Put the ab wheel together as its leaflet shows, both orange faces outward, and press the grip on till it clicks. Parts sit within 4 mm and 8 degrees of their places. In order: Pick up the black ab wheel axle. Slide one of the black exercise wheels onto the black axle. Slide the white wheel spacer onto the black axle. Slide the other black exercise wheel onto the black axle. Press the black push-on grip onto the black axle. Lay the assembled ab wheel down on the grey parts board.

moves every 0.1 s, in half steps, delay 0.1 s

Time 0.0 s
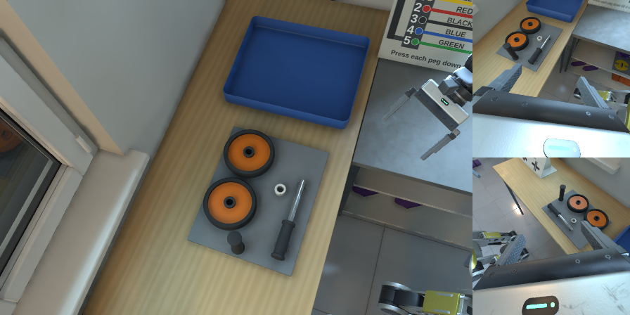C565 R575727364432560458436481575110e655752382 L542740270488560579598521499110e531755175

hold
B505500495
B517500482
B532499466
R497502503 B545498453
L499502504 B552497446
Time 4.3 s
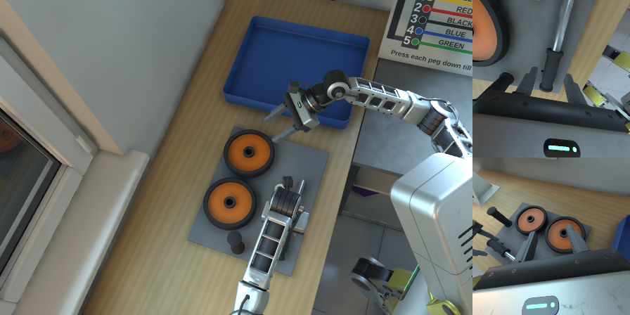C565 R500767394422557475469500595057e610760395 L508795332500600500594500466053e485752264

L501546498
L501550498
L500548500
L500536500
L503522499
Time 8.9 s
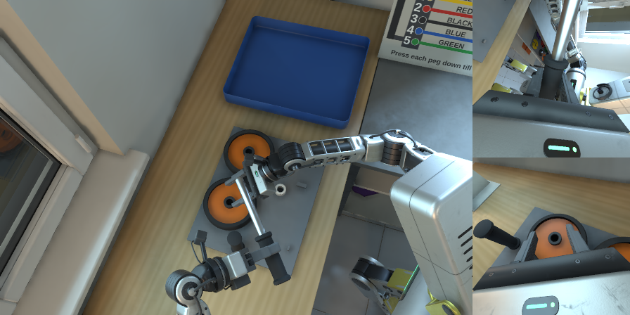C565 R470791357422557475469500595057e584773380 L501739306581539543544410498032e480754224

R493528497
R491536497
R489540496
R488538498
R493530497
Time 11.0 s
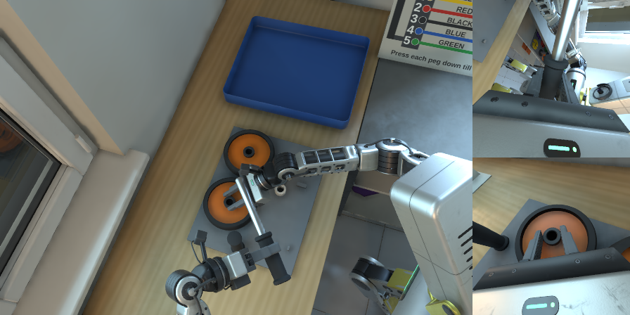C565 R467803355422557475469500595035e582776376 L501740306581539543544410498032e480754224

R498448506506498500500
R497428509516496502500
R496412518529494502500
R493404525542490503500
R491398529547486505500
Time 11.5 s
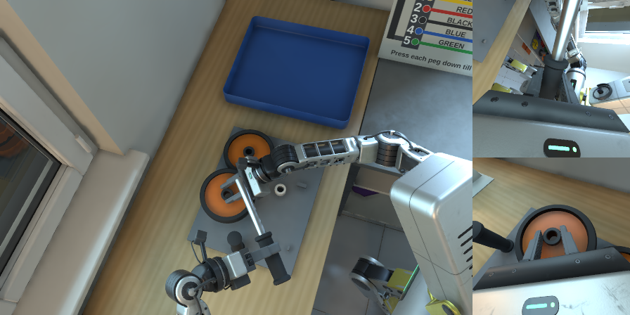C565 R466786359422560482466484593035e578766381 L501740306581539543544410498032e480754224

R491398529552486504500
R491398531552486504500
R491398529552486504500
R497404525552488504500
R504410518552488504500
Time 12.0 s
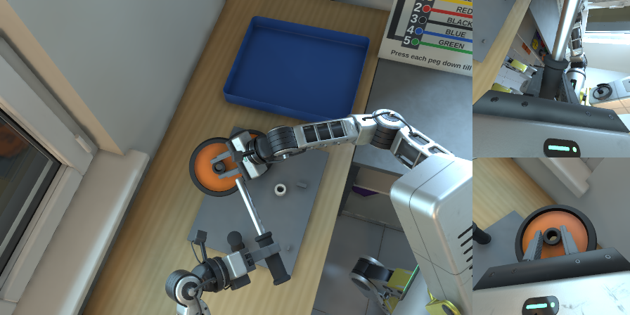C565 R464758367421561502456441568035e572747385 L501740306581539543544410498032e480754224

R513418511552486504500
R519422505552486504500
R520424503554486505500
R520426503554486505500 L500498500
R520430499552486504500 L499498504
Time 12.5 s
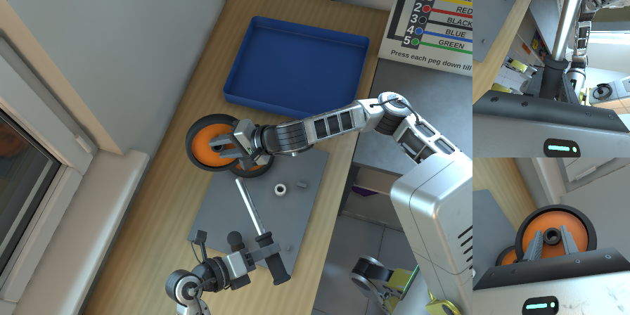C565 R468736369417552520453415525035e574734388 L501740306581539543544410498032e480754224

R519436494552488504500 L497496509
R513456483552486504500 L490494522500498500500
R509480471550486504500 L482490536
R507498464544490503500 L481490546
R508508462533492504500 L481488546
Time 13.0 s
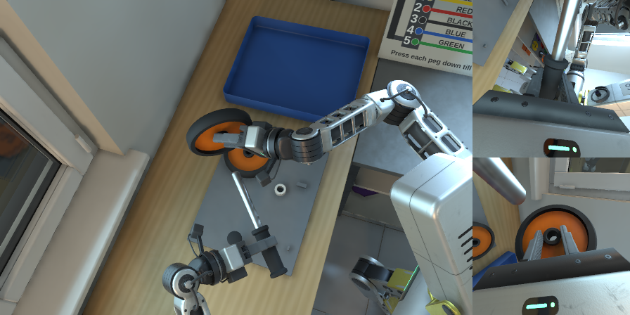C565 R472725365412535531457413476035e575727388 L498738312581539544544410498032e479752232

R506508472518494503500 L486492533
R504504484508496501500 L491496518
L497498507
R501500496 L499498502
R501500498
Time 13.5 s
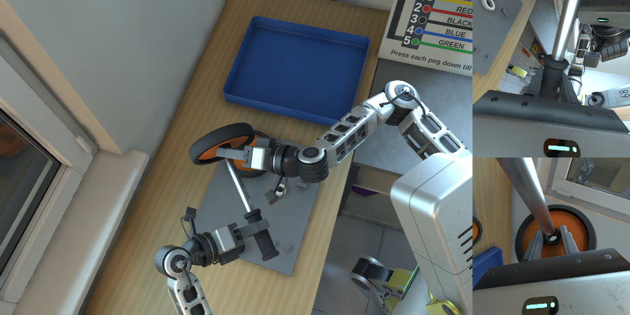C565 R473726359410530531459416463035e575727388 L495737318581539544544410498032e478750238

hold
hold
R501500498502502501500
R504500495
R505500491
R507500488 L500498500
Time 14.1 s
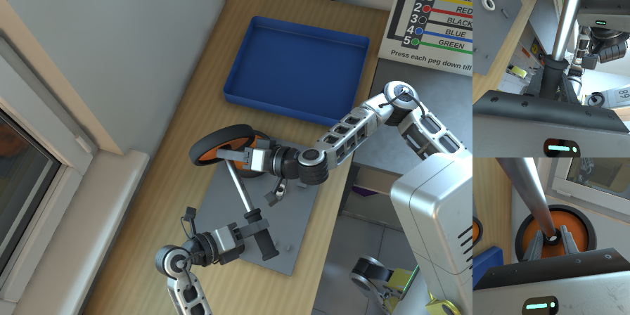C565 R473727358410530532459417463035e574727388 L495737318581539544544410498032e478750238

R509502482 L499498502
R510504478 L499498504
R512506474 L496496511
R511506470 L492494522
R514506469 L490492528
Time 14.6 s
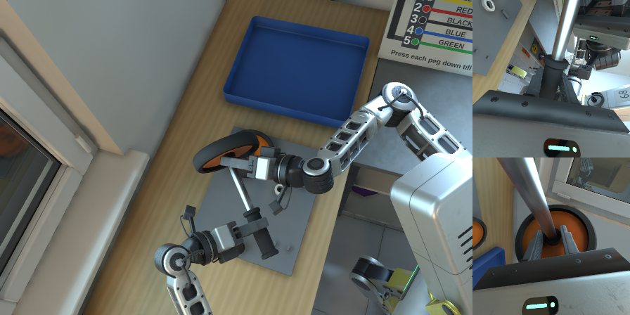C565 R476728353410530532459417463035e573728386 L494736320581539544544410498032e478749241

R514506469 L488492527
R514506469 L488492527
R513506471 L490492528
R509504476 L492494522
R506502483 L494496515502498501500
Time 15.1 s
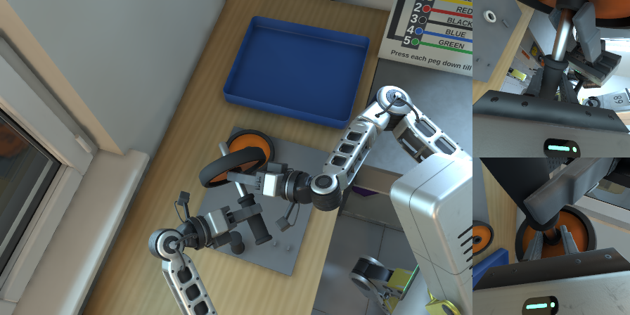C565 R479730344410530532459417463035e569728384 L491734328581539544544410498032e479745249

hold
R501500496
hold
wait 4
R503498499
hold
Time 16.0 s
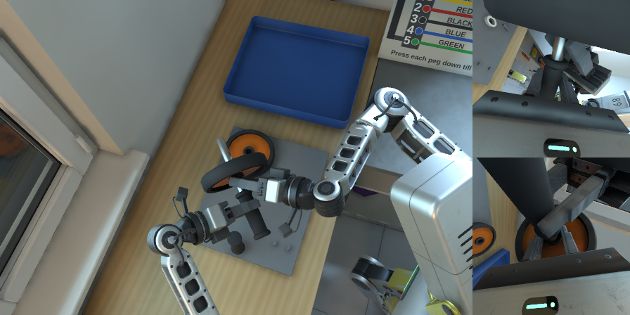C565 R480730343410530532459417463035e569728384 L491734329581539544544410498032e479745249

hold
hold
R500500500500500500517
hold
hold
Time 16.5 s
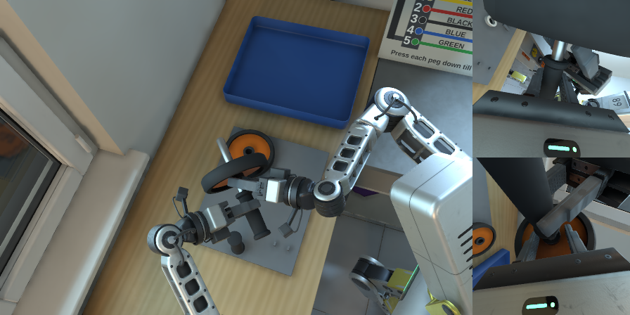C565 R480730343410530532459417463052e569727384 L491734329581539544544410499032e479745249

hold
R509498499
R522492498
R544478497
R570466494
R585464502496502500500 L495502502504500501500
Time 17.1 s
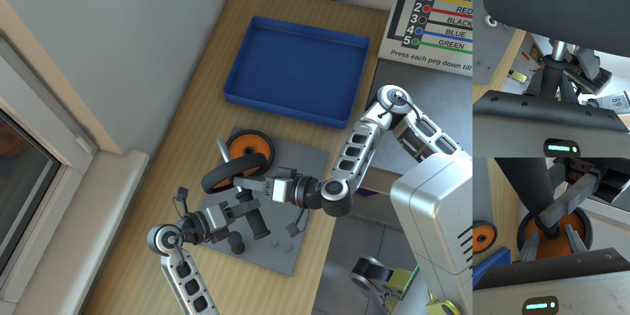C565 R487727342410530532459417463052e573725386 L491734329581539544544410498032e479745249

R582474514490504498500 L488510504509498505500
R566494540478510496500 L476524508517494511500
R546516571463516495500 L461540513527492519500
R530534592453518495500 L451550518534490523500
R523542600446520495500 L446554520536488524500
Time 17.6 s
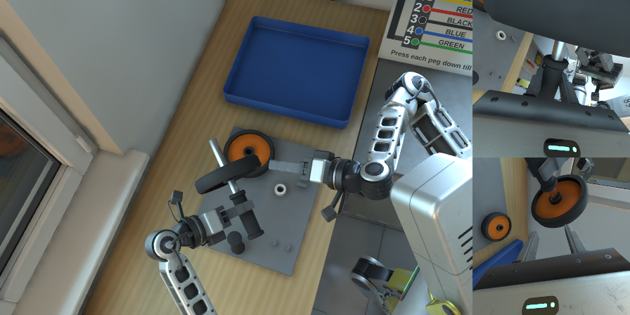C565 R505725353414539532455412486052e589729395 L484741332574540554554417487032e479750246

R522544602445522494500 L444556520537486527500
R521544599446520495500 L446556520537488527500
R517552585446520495500 L451554522538488525500
R512564560446520495500 L458554527538488525500
R505578525447522493500 L467552532535488526500
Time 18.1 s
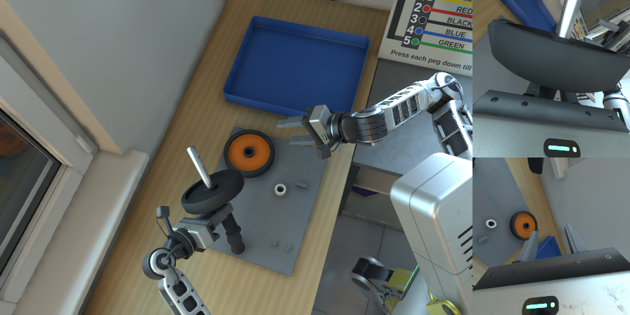C565 R510738379422559522453422540052e609740400 L469757338558533575574440469032e482761243

R500594494447522493500 L475550538533488525500
R496602475446520495500 L480548542534488523500
R497604469446520495500 L485548541534490523500
R495604466446520495500 L485546541534490523500
R494604464446520495500 L485546541536488524500
